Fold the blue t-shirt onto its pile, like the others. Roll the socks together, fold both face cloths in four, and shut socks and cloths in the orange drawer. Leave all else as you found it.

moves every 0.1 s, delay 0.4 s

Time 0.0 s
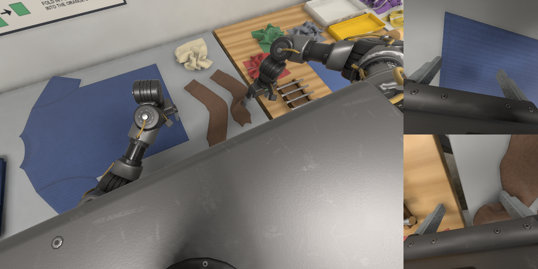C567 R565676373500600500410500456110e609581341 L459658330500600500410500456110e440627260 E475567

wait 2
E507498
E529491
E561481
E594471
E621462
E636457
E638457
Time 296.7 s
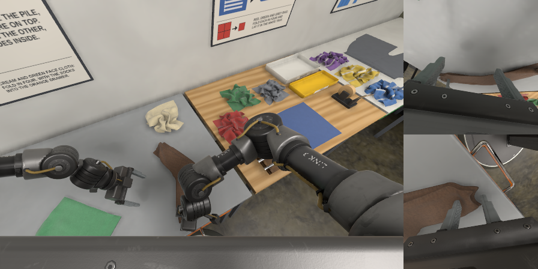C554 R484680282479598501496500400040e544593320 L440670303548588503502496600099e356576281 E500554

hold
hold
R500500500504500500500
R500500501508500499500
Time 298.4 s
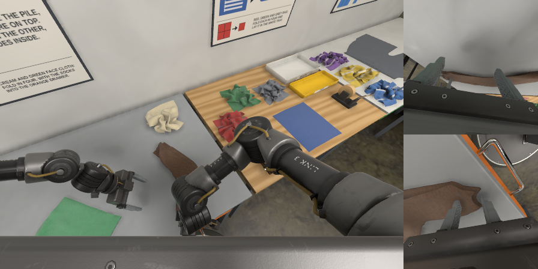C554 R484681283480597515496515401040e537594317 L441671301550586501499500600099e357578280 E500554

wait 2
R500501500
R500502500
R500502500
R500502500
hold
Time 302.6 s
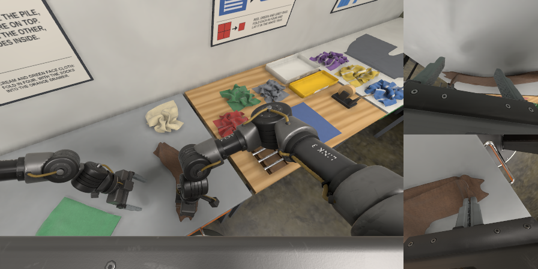C554 R484674290483598489498489401003e548587324 L441671300550586501499500600099e357578280 E500554

R500500511488498499500
R500501511488498499500
R500502511488499498500
R501504511488499498500
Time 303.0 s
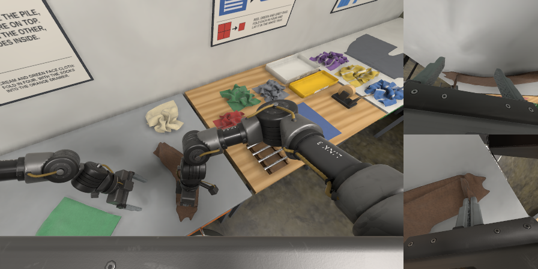C554 R484673294486595472499472404003e550585325 L441671301550586501499500600099e357578280 E500554

R501506511489499499500
R500508511489499499500
R500509510490499499500
R500506507494500500500
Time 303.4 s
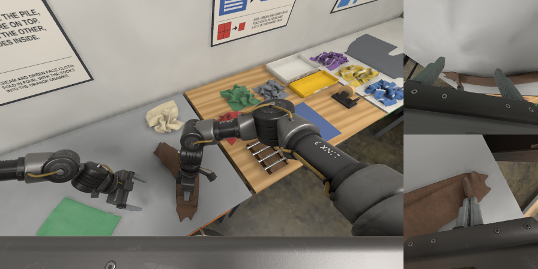C554 R484673299489588455500454411003e547585324 L441671300550586501499500600099e357578280 E500554

hold
hold
hold
hold
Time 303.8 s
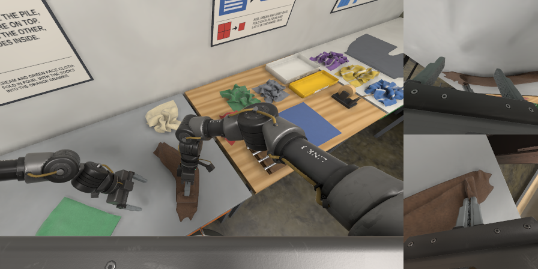C554 R484676303491579440500440420003e536586321 L441671300550586501499500600099e357578280 E500554

R500502502
R500504504
R500504504500500499500
R500503503500501499510
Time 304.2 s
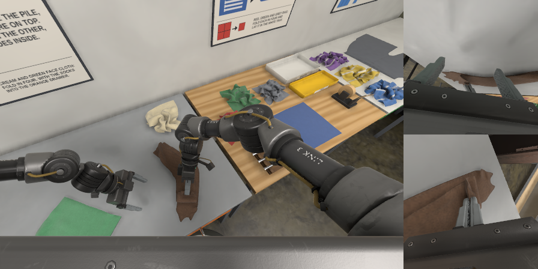C554 R484677304491579439500439421003e535586320 L441671301550586501499500600099e356578280 E500554

R501502503500501499506
R501500503500500500509
R500499504
R500498504500500500509
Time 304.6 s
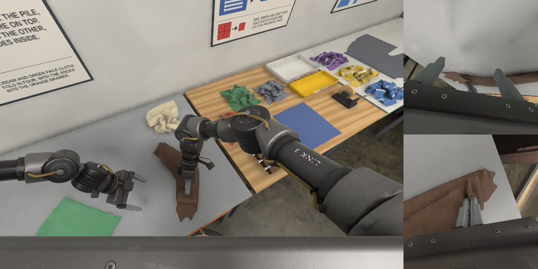C554 R484678305491579439500439421003e533586319 L441671300550586501499500600099e357578280 E500554

R500497505
R501497506500500500504
R501496505
R501495505500500500504
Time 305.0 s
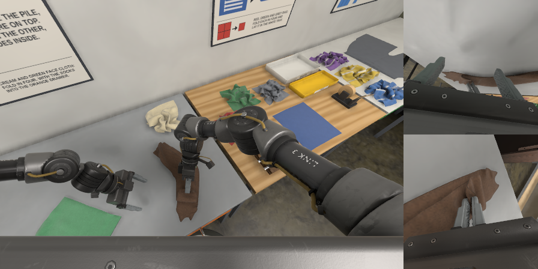C554 R484679307491579439499439421008e531586319 L441671300550586501499500600099e357578280 E500554

R500492503504500500500
R500489502507500500504
R501487502509501501500
R501487501510501501500
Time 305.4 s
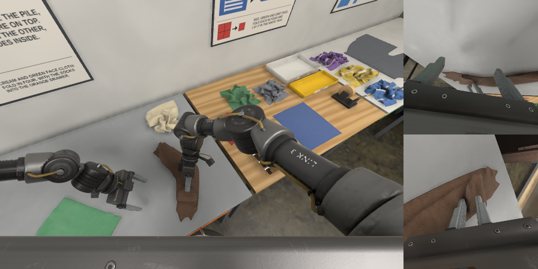C554 R484677309491579439499439421020e530585319 L441671300550586501499500600099e357578280 E500554

R500489498512501501500e526491511
R499492492513501501504
R499494485514501501500
R500494481515501501500
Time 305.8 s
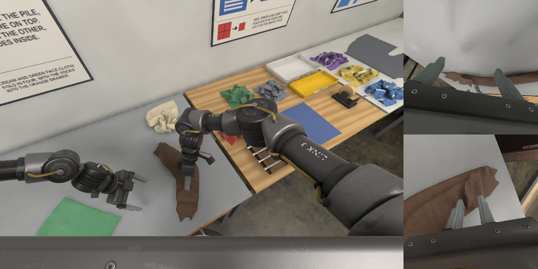C554 R484673310490584446499446416028e538582323 L441671300550586501499500600099e357578280 E500554

R500496479515501501500
R500498478515501501500
R500500479513501501500
R499502481510501500503
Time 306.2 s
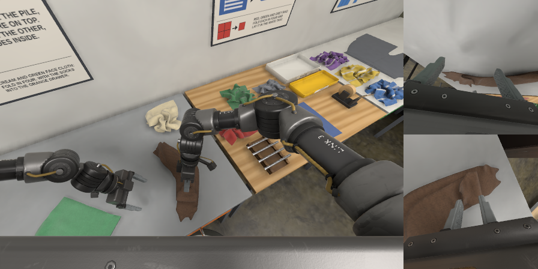C554 R484669308488592462498461408032e548579327 L441670300550586501499500600099e356578280 E500554

R500505481509501499500
R500507480510501499500
R500509480510500499500
R499509482509500499500
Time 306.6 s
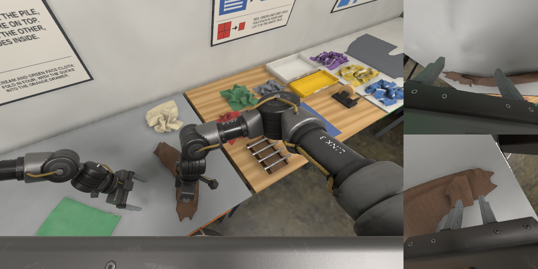C554 R484668298486598486497485401032e549581327 L441670301550586501499500600099e356578280 E500554

R500506489506500500500
R500502497502500500500
R500500500
hold
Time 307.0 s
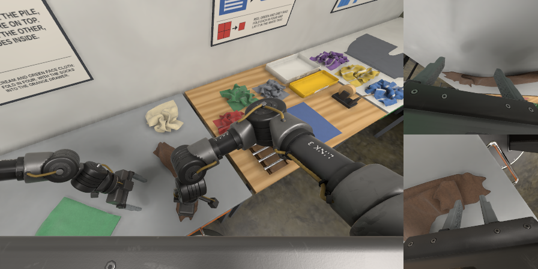C554 R484670290486599501496500400035e541584323 L441670300550586501499500600099e356578280 E500554

hold
R500505498
R500511497501499500500e498504497
R501513497501498499500
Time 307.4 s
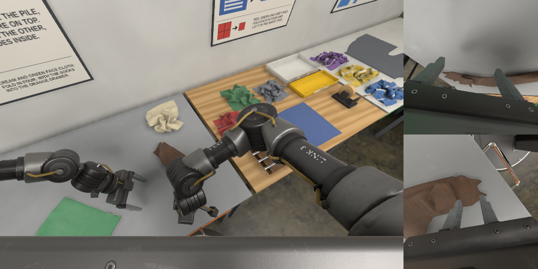C554 R484672287487599506496505400035e537586321 L441670300550586501499500600099e357578280 E500554

R501513498501498499503
R501513498
R500512498500499500500
R500507498500499500500
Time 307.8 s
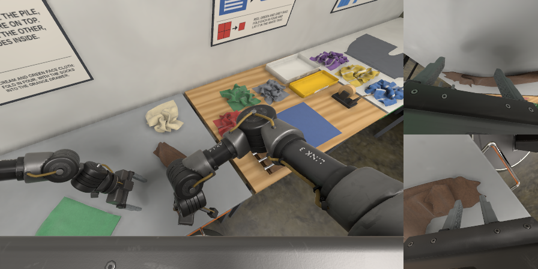C554 R484674287487599506496505400035e537587321 L441670301550586501499500600099e357578280 E500554

hold
hold
hold
hold
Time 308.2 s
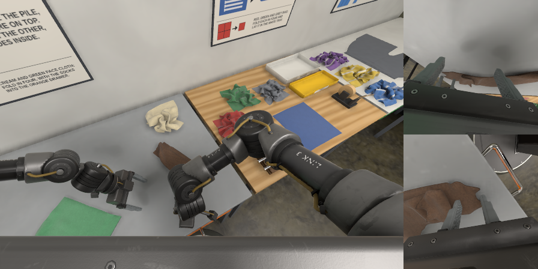C554 R484680285487599507498506400038e537591319 L441671300550586501499500600099e357578280 E500554

hold
R500501500
R500502500
R500502500
R500502500
R500502500
R500502500
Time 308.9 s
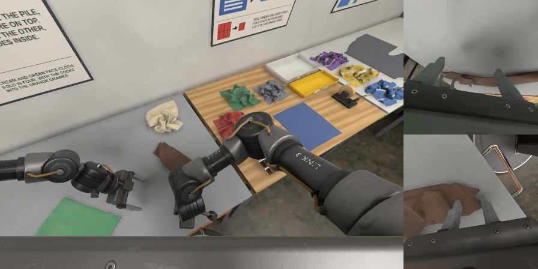C554 R484681285487599507499507400038e537591318 L441671300550586501499500600099e357578280 E500554

R500502500500500500497
hold
hold
R500502500500500500490
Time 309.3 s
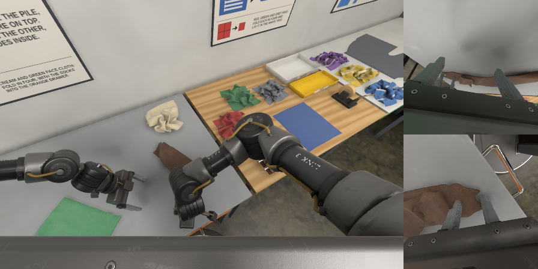C554 R484682285488599507499507400038e537592318 L441671300550586501499500600099e357578280 E500554

hold
R500501501501500500509
hold
hold
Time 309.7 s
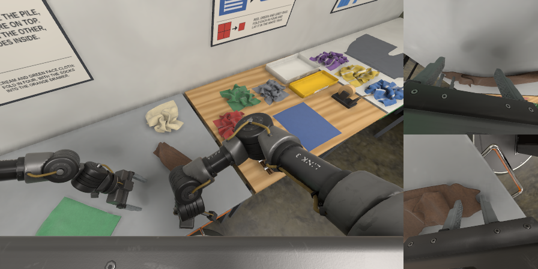C554 R484682285488599506499506400029e537592318 L441671301550586501499500600099e357578280 E500554

R500502498
R500502498500500500495
R500502500
R500502502500500500493
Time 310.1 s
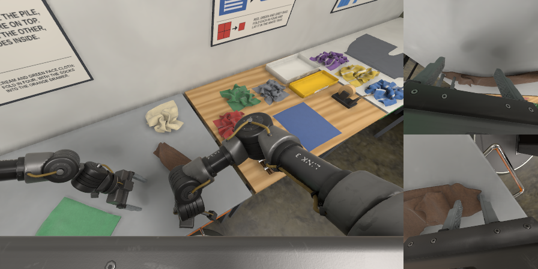C554 R484682286488599507499507400036e537592318 L441671300550586501499500600099e357578280 E500554

R500501504
R500501504501500500495 L500500501
R500502504
R500502503500500500495
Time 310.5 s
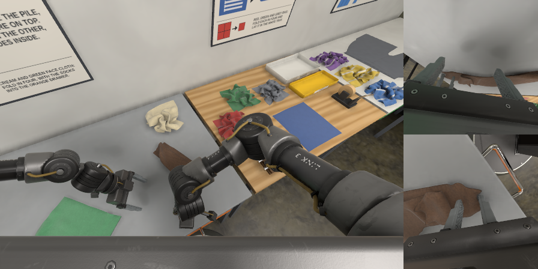C554 R484682285488599506499506400032e537592318 L441671301550586501499500600099e357578280 E500554

R500502504
R500502504500500500496
R501502504
R501502504500500501494
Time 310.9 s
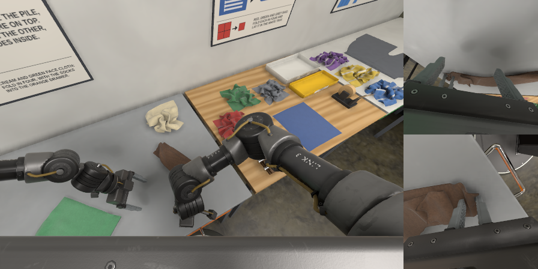C554 R484682287488599507499507400017e537592318 L441671301550586501499500600099e357578280 E500554

R500502505500500501494
R500502504500500500500
hold
hold
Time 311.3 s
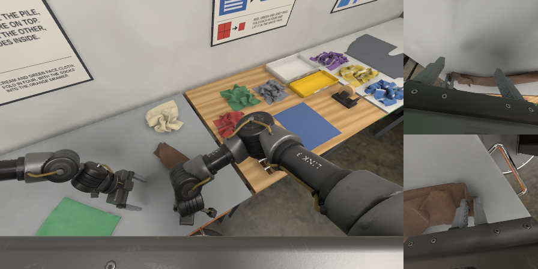C554 R484682288488599507499507400012e537591319 L441671301550586501499500600099e357578280 E500554

hold
R501501501
R501502501
hold
hold
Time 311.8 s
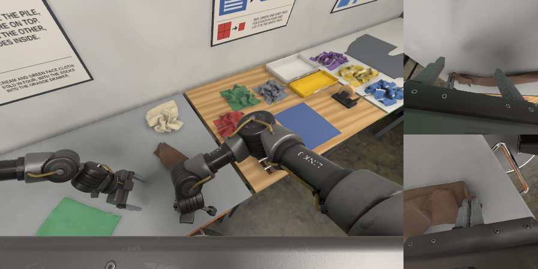C554 R484682289488599507499507400004e538591319 L441671301550586501499500600099e357578280 E500554

R501501501
R501497501498500500500
R501492501497500500500
R500489501496500500500
R500490502495500500500
R500491502493500500500
R500490503492500500500
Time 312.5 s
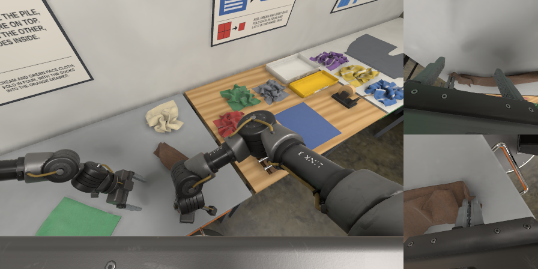C554 R484681289488599506499505400004e539590320 L441671301550586501499500600099e357578280 E500554

R501491505491500500500
R500491506491500501500
R499493507491500501500
R500495508490500500500
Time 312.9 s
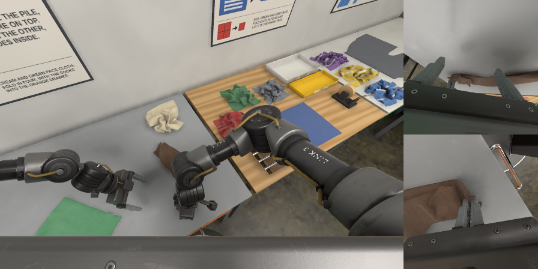C554 R484677290488599498499498400004e542588322 L441671301550586501499500600099e357578280 E500554

R500497509489500500500
R500499510489500500500
R500500510488500500500
R500500510487500500500
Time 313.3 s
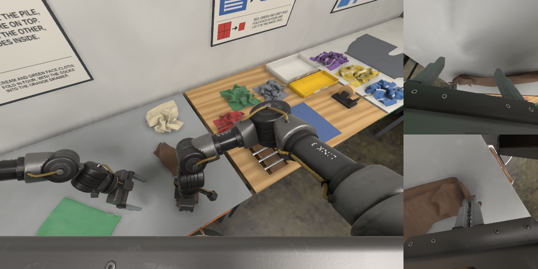C554 R484673292488598485499484401004e546585324 L441671301550586501499500600099e356578280 E500554

R500500511488500499500
R500501511488500499500
R500503511488500499500
R500506512489499500500
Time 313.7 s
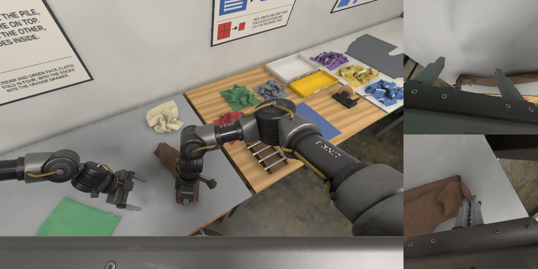C554 R484673296488595470499470405004e548585325 L441671301550586501499500600099e357578280 E500554

R500509512489499499500
R500510512490500499500
R499506508494500500500
hold
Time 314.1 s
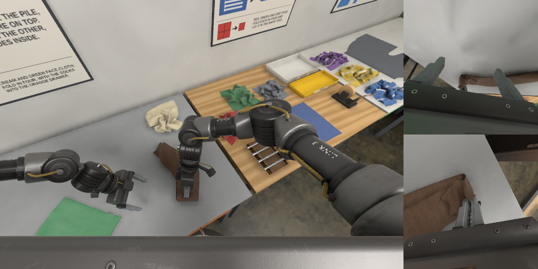C554 R484673302490586451499450413004e544585324 L441671301550586501499500600099e357578280 E500554

hold
hold
R500501502
R499502504
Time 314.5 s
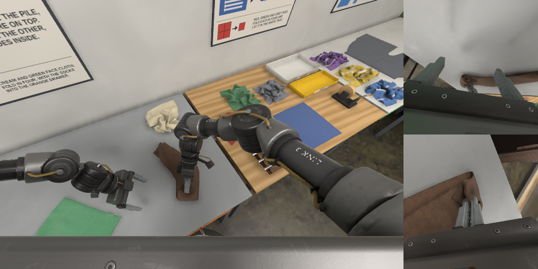C554 R484677306491579439499439421004e533586320 L441671301550586501499500600099e357578280 E500554

R499502504
R500501504500500500504
R501501503
R501500503500500500508
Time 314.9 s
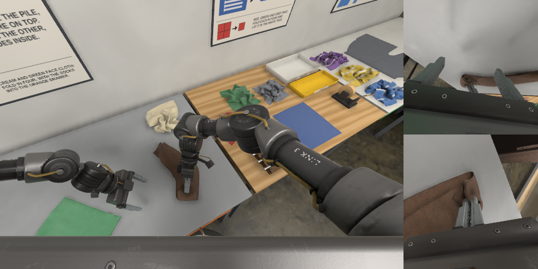C554 R484677307491579439499439421004e532586319 L441671301550586501499500600099e356578280 E500554

R501499503
R500498503500500500504
R500498504
R500497506500500500504
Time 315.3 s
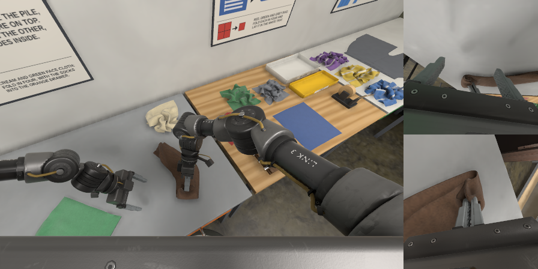C554 R484677308491579439499439421006e530586318 L441671301550586501499500600099e357578280 E500554

R500496506
R501495505501500500504
R501492503504500500500
R501489502507501501504
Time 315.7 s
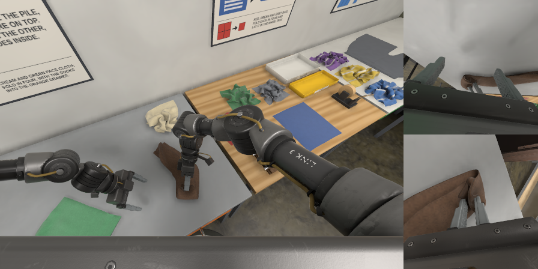C554 R484677310491578439499438421016e529585318 L441671301550586501499500600099e357578280 E500554

R500487502509501501500
R500488501510500501503
R500490498512500501500
R500493495514501500500e523494508
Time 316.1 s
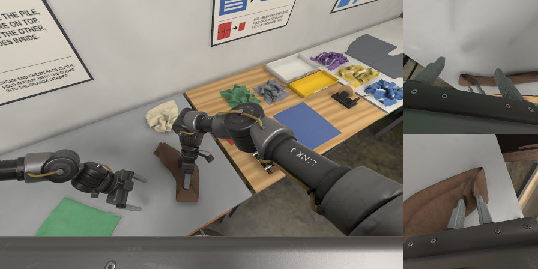C554 R484675312491580441499440420024e531583320 L441671301550586501499500600099e357578280 E500554

R500495491515501500500e517494506
R500495488515500501505
R500496486515500501500
R500498486514500500500
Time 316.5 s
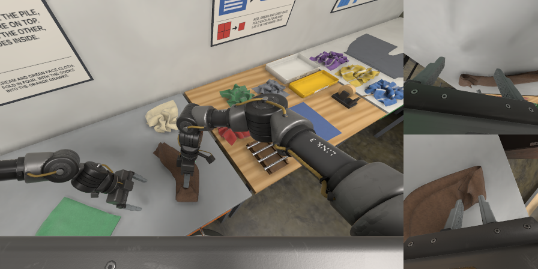C554 R483670312489587452499452412031e543580325 L441671301550586501499500600099e356578280 E500554

R500501488514500500500
R499502490515500500503
R499504491515500499500
R500505491515500499500
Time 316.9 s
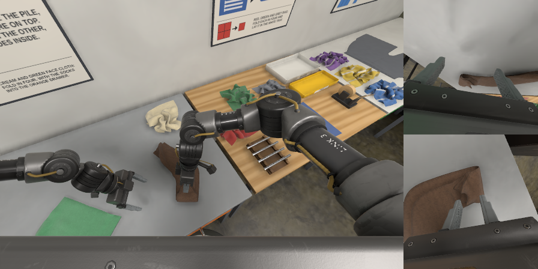C554 R484667308488596476499476403036e549579327 L441671301550586501499500600099e356578280 E500554

R500506491515500499500
R501507492514500500500
R500505495509500500500
hold
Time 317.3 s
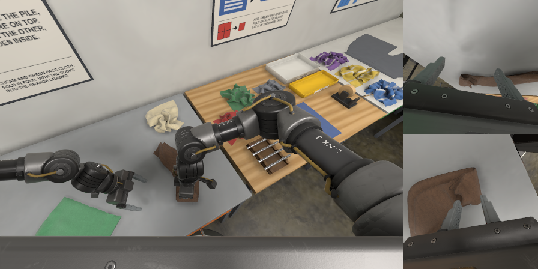C554 R483668303488599498499498400039e545580326 L441671301550586501499500600099e357578280 E500554

hold
hold
hold
R501499500 L501500500 B500500501
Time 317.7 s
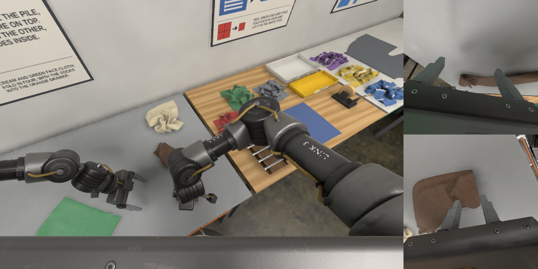C554 R484671300488598517499517401039e538582323 L441671301550586501499500600099e357578280 E500554

R502500500 L502500501 B500500503
R502500500 L502500501500501500500 B500500506
R502500500500501500500 L502500502 B500500508
R503500501 L503500502500501500500 B500500511
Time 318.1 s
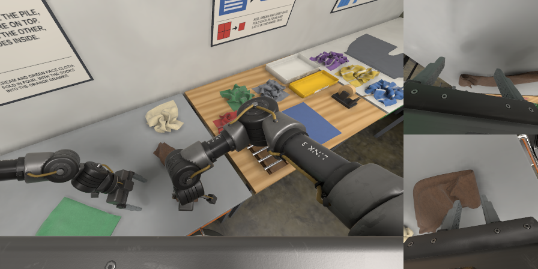C554 R483671300488598518499517402039e537582323 L441671301550586501499500600099e357578280 E500554

R504500501500502500500 L504499503500501500500 B500500513
R505500501500502500500 L505499503500502500500 B500500515
R507500501500502500500 L507500504500503500500 B500500516
R509500501500503500500 L508501505500503500500e508501512 B500500518
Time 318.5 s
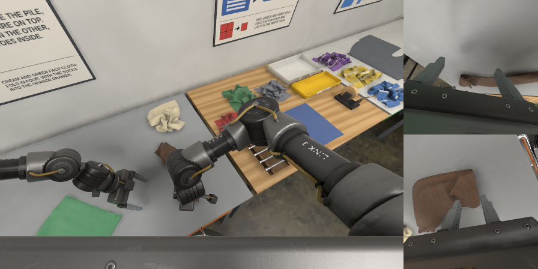C554 R484671300488598517499517402039e537582323 L442671301550586500500500600099e357578280 E500554

R509500501500503500500 L510500507500503500500e509500514 B500500519
R509500501500503500500 L510499507500503500500 B500500521
R510500501500504500500 L511500506500504500500 B500500522
R511500501500504500500 L512500507501504500500 B500500523
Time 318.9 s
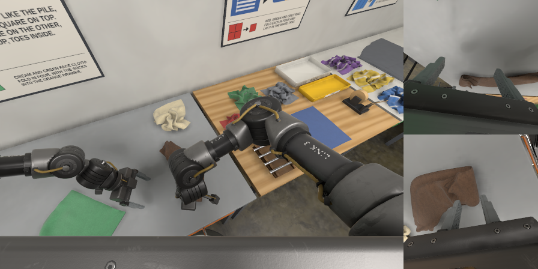C554 R486671300488598518495517402039e539582324 L444671303550586499503500600099e359579284 E500554

R512500501500504500500e507497503 L513500507500504500500 B500500523
R513500501500505500500 L513500507500504500500 B500500523
R513500501500505500500 L514499508500505500500 B500500523
R513500500500504500500 L515499507500505500500 B500500523
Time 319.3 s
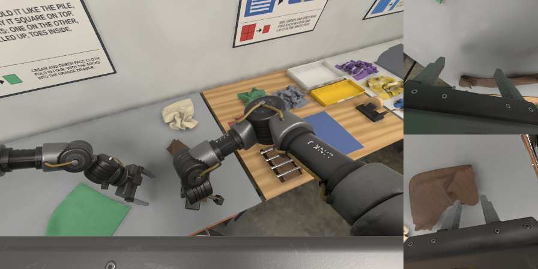C554 R491671301489598519490517402039e542582324 L448671305550586496508500600099e363579289 E500554

R513500500500504500500 L515500507500504500500 B500500522
R513500500500505500500 L514500507500504501500 B500500522
R513500500500505500500 L514500506500505501500 B500500521
R512500499500504500500 L514500505500504500500 B500500520
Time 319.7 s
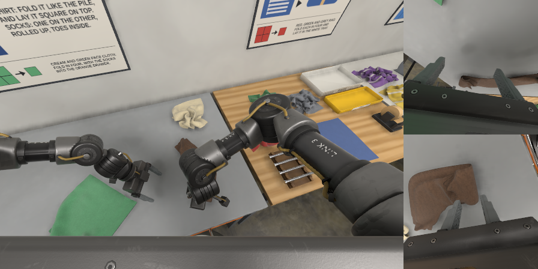C554 R496671302490598519483518403039e546582326 L454671309550586493515500599099e368581295 E500554

R512500499500504499500 L513500505500504500500 B500500519
R511500499500504499500 L512500505500504500500 B500500517
R510500499500504500500 L512500505500504500500 B500500515
R510500499500503500500 L512499504500503500500 B500500514
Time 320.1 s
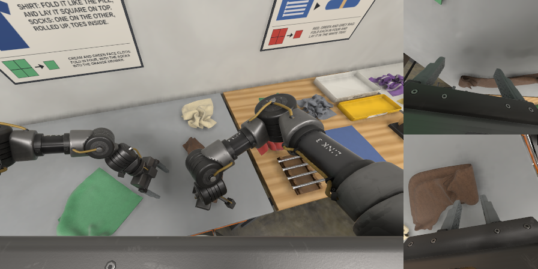C554 R502671302492598520477518404039e550582326 L461671312549587489521500598099e375582302 E500554

R509500499500503500500 L510499503500503500500 B500500512
R507500499500503500500 L508500502500503500500 B500500509
R506500499500502500500 L508500502 B500500507
R506500499500502500500 L507500502500501500500 B500500504
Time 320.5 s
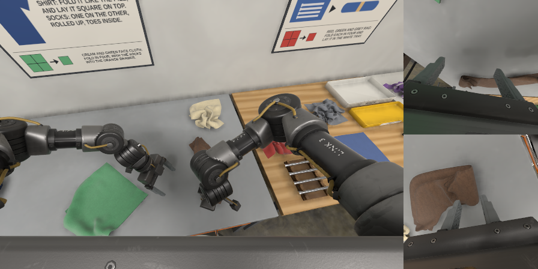C554 R507671301493598520471518406039e553582327 L466671314548586486527500596099e380582306 E500554

R505500500 L505500502501502500500 B500500502
R503500500500501500500 L504500501
R502499499 L503500500500501500500
R502499499 L502500500
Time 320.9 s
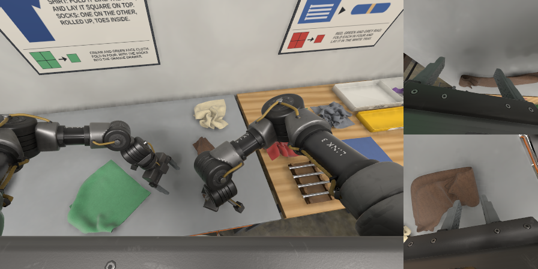C554 R509671301494598521468518407039e554583327 L470671315548586484531500595099e384583309 E500554

R501500500
hold
hold
R500506498504500498500e481499498
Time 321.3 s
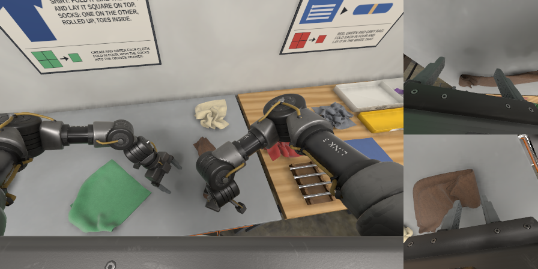C554 R511671301494598521466518408039e555583327 L472671316548586484533499594099e386583310 E500554

R499512497507500496497e463498495
R498512498509500495500e454497492
R499510500509501495500e457497491
R500509501e476500493
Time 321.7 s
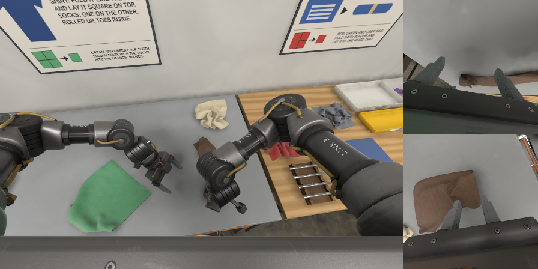C554 R512671301495598521465518408039e556583327 L472671316548586484533500594099e386583310 E500554

R502508501502500499500e494504497
R503507502
R501506502
R500503501
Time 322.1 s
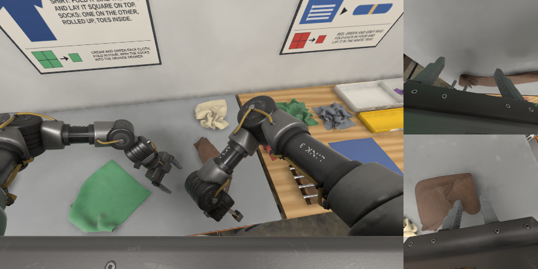C554 R511676300501594533467532411036e539582324 L472671316548586484533499594099e387583310 E500554

hold
hold
hold
hold
